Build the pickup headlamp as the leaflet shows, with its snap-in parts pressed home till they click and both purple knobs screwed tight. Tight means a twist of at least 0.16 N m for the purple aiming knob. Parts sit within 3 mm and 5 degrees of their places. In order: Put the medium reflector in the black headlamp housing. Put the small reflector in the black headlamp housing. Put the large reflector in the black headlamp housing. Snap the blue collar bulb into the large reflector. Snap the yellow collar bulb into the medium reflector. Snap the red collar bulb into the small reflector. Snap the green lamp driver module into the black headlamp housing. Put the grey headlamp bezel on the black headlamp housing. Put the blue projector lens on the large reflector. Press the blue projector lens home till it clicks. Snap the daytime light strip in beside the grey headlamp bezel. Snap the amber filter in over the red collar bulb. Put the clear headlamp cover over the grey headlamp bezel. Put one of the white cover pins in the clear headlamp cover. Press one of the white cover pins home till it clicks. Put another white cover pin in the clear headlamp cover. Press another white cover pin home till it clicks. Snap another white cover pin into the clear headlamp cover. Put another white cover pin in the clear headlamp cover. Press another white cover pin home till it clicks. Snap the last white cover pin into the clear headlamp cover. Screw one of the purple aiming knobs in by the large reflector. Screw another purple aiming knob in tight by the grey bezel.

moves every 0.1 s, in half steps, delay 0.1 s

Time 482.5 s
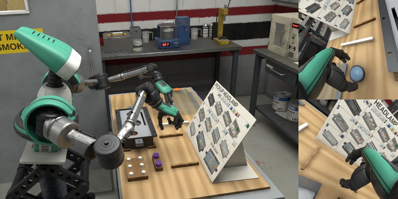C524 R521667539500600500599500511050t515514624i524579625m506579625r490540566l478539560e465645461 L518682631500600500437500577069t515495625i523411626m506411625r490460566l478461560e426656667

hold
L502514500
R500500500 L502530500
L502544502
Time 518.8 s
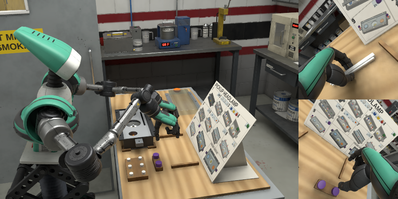C524 R518665513500600500599500516046t515505625i515589626m506544575r490540566l479539560e448642441 L526693598509600501402509484016t515469624i524437625m506438626r490457556l478458551e437663653

L500486500t500505500i500496500m500494500r500500503l500501503
L496480499r500501504
L482484497m500497500r500503505l501502506e496490510
L470492495i500499500r500502505l500501504
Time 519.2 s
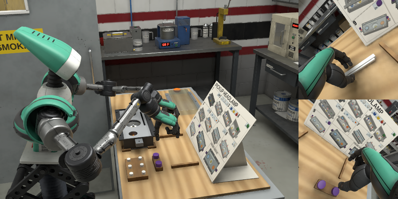C524 R518665513500600500599500516046t515505625i515589626m506544575r490540566l479539560e448642441 L525690597509600501402509484025t515473624i524434625m506433626r490459560l478460554e437661654

L474500496i500499500r500500504l500500503
L488504500r500499503l500500502
L498506500r500500502
L502506500r500500502
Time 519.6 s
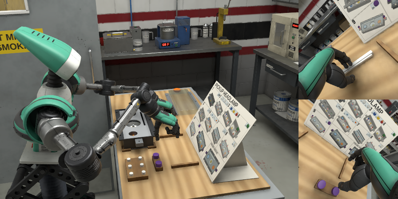C524 R518665513500600500599500516046t515505625i515589626m506544575r490540566l479539560e447642441 L522691597510600501402510484026t515473624i524433625m506433626r490459564l478460558e436662655

L500504500l500500501
Lr500500501
hold
Ll501501501
Lm501499500
L500500500
L500496500
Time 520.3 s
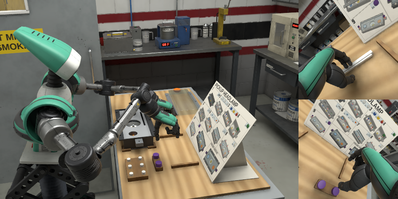C524 R518665513500600500599500516046t515505625i515589626m506544575r490540566l479539560e448642441 L522691597510600501402510484026t515473624i524433625m506433625r490459566l479461560e436662655

L504492501
L510492502
L516498503m499500500
L520502503
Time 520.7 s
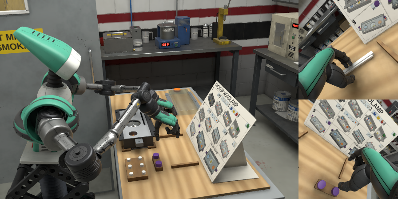C524 R518665513500600500599500516046t515505625i515589626m506544575r490540566l479539560e448642441 L523690597509600501402509484026t515473624i524433625m507432625r490459566l479461560e437661654

L515506505
L508508503
L500508500
L494504499
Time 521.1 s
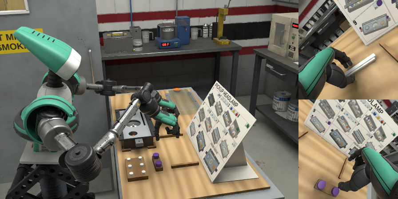C524 R518665513500600500599500516046t515505625i515589626m506544575r490540566l479539560e448642441 L526691598509600501402509484026t515473624i524433625m506432625r490459566l479461560e437662654

L492500499
L490498498
L490496498
L488496498
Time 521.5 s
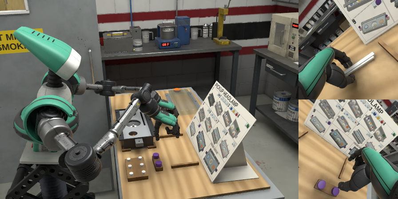C524 R518665513500600500599500516046t515505625i515589626m506544575r490540566l479539560e448642441 L524691597509600501402509484026t515473624i524433625m506432625r490459566l479461560e436662654

L488494498
L488494498
L488494496
L487496496
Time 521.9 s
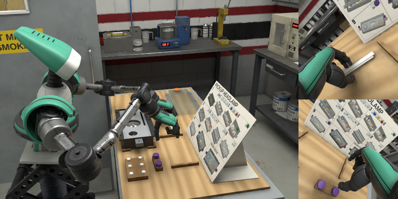C524 R518665513500600500599500516046t515505625i515589626m506544575r490540566l479539560e448642441 L522690597509600501402510484026t515473624i524433625m506432625r490459566l479461560e436662655

L487496496
L486498498
L488500498m501501500
L488500498
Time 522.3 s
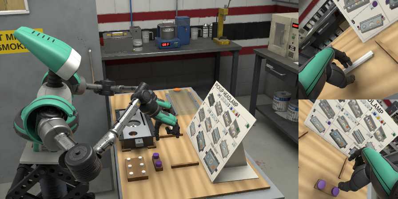C524 R518665513500600500599500516046t515505625i515589626m506544575r490540566l479539560e448642441 L519690596510600501402510484026t515473624i524433625m506432625r490459566l479461560e435662656

L488500498
L490498498
L492494499
L492488499
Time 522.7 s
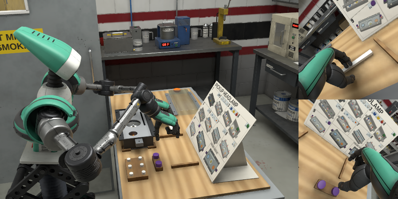C524 R518665513500600500599500516046t515505625i515589626m506544575r490540566l479539560e448642441 L517690596509600501402509484026t515473624i524433625m507433625r490459566l479461560e434662657

L502482500500498500500
L516476503500496500500
L528474505e520482491
L532478505
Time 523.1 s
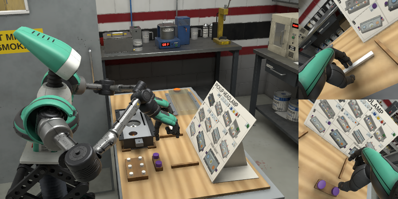C524 R518665513500600500599500516046t515505625i515589626m506544575r490540566l479539560e448642441 L519686596509600501402510482026t515473624i524433625m507433625r490459566l479461560e436660655

L526484504
R500498500
hold
hold
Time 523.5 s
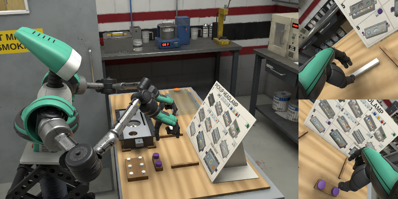C524 R518665513500600500599500516046t515505625i515589626m506544575r490540566l479539560e448642441 L523683597509600502402509482026t515473624i524433625m507433625r490459566l479461560e438659654

hold
L500512500500498500500
L502526498500496500500
L500536498
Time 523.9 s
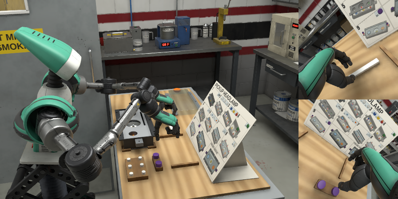C524 R518665513500600500599500516046t515505625i515589626m506544575r490540566l479539560e448642441 L523685597509600502402509482026t515473624i524433625m507433625r490459566l479461560e438660654

L500536500
L500532500
L500526500
L500516500
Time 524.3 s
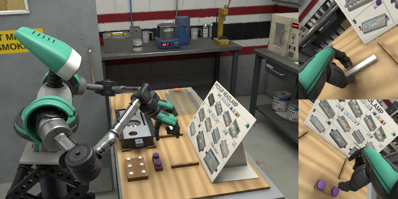C524 R518665513500600500599500516046t515505625i515589626m506544575r490540566l479539560e448642441 L523692597509600502402509481026t515473624i524433625m507433625r490459566l479461560e437663654

L500510500
hold
hold
hold
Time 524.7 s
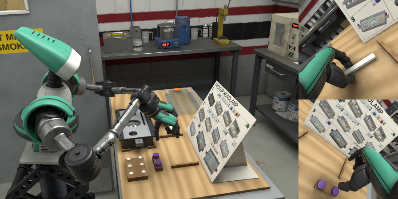C524 R518665513500600500599500516046t515505625i515589626m506544575r490540566l479539560e448642441 L523693597509600502402509481026t515473624i524433625m507433625r490459566l479461560e437663654

L500498500t500496500i500505500m499505500
L498494500
Lt500496500i500505500m500505500
Lt500496500i500505500m500505500
Lt500496500i500505500m500505500
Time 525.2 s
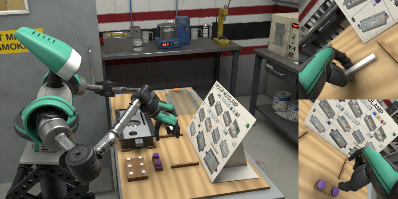C524 R518665513500600500599500516046t515505625i515589626m506544575r490540566l479539560e448642441 L523692597509600502402509481016t515469624i524438625m506439625r490459566l479461560e437663654

L500498500t500496500i500505500m500505500
L500498500t500498500i500506500m500501500
Lt500494498i499503499m500503498
Lt501487496i498505498m500506497r500500497l500500498
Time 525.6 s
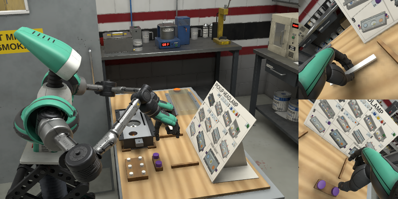C524 R518665513500600500599500516046t515505625i515589626m506544575r490540566l479539560e448642441 L523692597509600502402509481011t515468625i524442626m506441625r490459566l479461560e437663654

Lt502481493i498507496m499508496l501500497
hold
L498484500t502482494i499509497m499509497r500500497l501499497
L494460499i498510497m500509496
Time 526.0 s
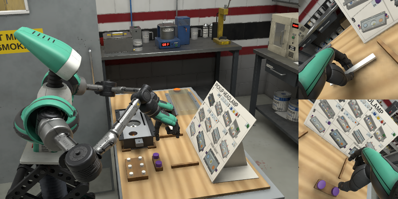C524 R518665513500600500599500516046t515505625i515589626m506544575r490540566l479539560e448642441 L523692597509600502402509481009t515466624i524441625m506442625r490459563l479461556e437662654

L478436498r500500497l500500498e503474509
L452422494500502500500r500500497l500500498e497470518
L426426494e488474526
L406440491500504500500r500499497l500499498e479484529
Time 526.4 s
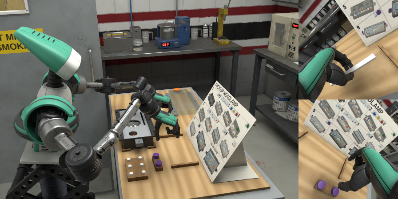C524 R518665513500600500599500516046t515505625i515589626m506544575r490540566l479539560e448642441 L514678596510599501402510481009t515466624i523442625m507442625r490460559l479460554e436658657

L396458491e473490530
L392472491e471494528
L402494492502502502500r499499499l500499499
L428518494
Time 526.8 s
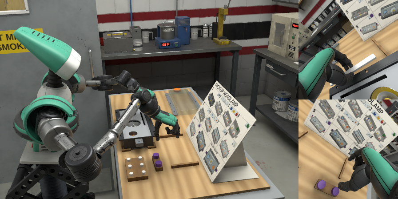C524 R518665513500600500599500516046t515505625i515589626m506544575r490540566l479539560e447642441 L494672594511599501402511483009t515466624i523442625m507442625r490459557l479459552e430656663

L458526497
L482518499r500499499l500499499
hold
hold
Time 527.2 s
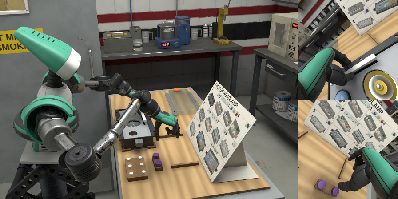C524 R518665513500600500599500516046t515505625i515589626m506544575r490540566l479539560e447642441 L488675594510599502402510484009t515466624i523442625m507442625r490457556l478458551e428658664

hold
L499504496498502502500
L497508493498504502500
L499510496
L498510500500502500500
